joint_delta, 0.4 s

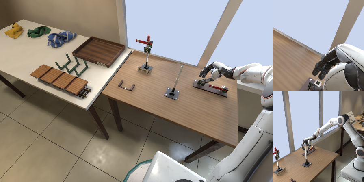R joints 4 39 89 55 43 -79, 765 116 80, -5 37 -93, 93 35 9, 29, tips 21 41 177, 34 91 178, 9 91 178, -14 57 94, -31 55 85. Torso joints 480. Base. Camera 6 195 738, 51 31 -80, 52 -85 0

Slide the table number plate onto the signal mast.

R500518502526491473499t499500500i500500500m500499500r500500499l500501500 B500500500
